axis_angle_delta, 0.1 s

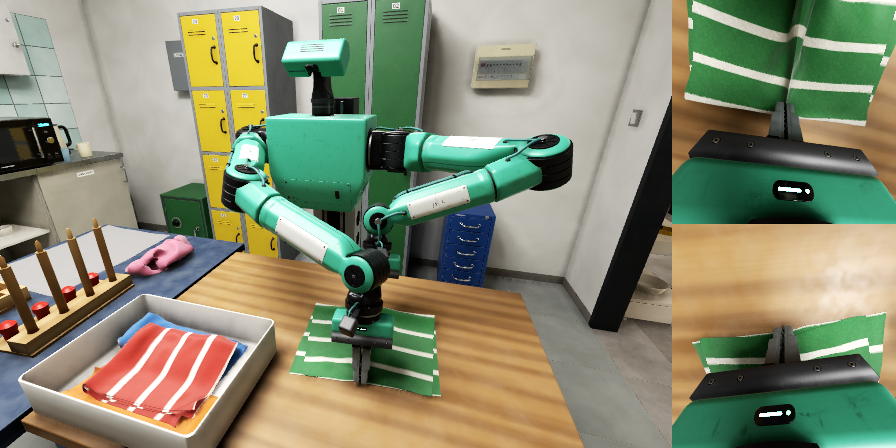R 631 258 18, 22 3 -98, 9 -100 -1, 3. L 430 248 43, 21 2 -98, 7 -100 0, 2. Base. Camera 1081 338 516, -89 -25 -38, -27 96 0

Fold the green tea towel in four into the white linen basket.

right position: -0.1 0.0 1.1; rotation: -0.03 0.05 -1.00 0.5; gripper: 0.0
left position: 0.0 0.0 0.5; gripper: 0.0
base: 0.0 0.0 0.0
